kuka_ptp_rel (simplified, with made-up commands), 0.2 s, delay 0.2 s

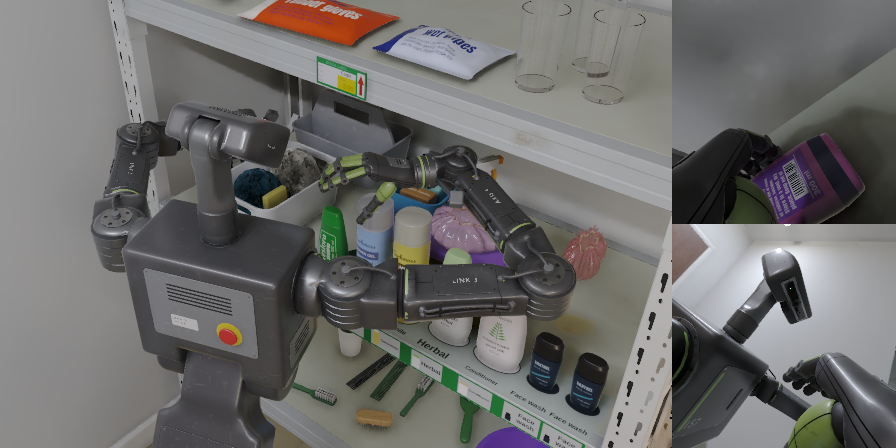R joints 103 76 -86 121 5 73 103, 229 -146 308, -37 67 -64, -32 55 77, 93, tips 15 -7 125, 21 101 126, 4 101 126, -12 100 122, -27 101 104. L joints 94 31 -105 63 68 -81 107, 644 296 21, 5 -14 -99, -37 -92 11, 67, tips 16 -6 125, 21 -88 125, 4 -88 125, -13 -86 122, -27 -85 109. Torso joints 454. Base. Camera -838 -528 1065, 76 29 -58, 35 -94 -1

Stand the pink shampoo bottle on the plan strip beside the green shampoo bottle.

R: GRIP(92.4)
L: PTP_REL {A1 0.19, A2 0.09, A3 0.11, A4 0.02, A5 0.06, A6 -0.18, A7 -0.20}
L: GRIP(48.2)
L: SET_thumb({thumb_x 0.1, thumb_y -1.6, thumb_z -1.9})
L: SET_index({index_x 0.7, index_y 4.1, index_z -1.0})
L: SET_middle({middle_x 0.2, middle_y 4.2, middle_z -0.3})
L: SET_ring({ring_x 0.0, ring_y 1.3, ring_z -0.1})
L: SET_little({little_x 0.1, little_y 3.2, little_z 0.0})
